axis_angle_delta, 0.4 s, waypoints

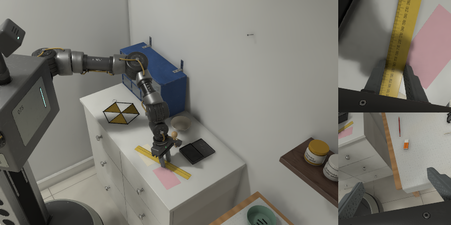R 491 -498 202, 49 57 -66, 68 -72 -12, 110. L 605 170 14, 19 -9 -98, -44 -90 0, 33. Camera 756 -822 1191, -11 75 -65, 99 16 2

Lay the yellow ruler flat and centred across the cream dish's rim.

right position: 0.1 0.0 0.0
left position: 0.1 0.4 2.2; gripper: 0.0
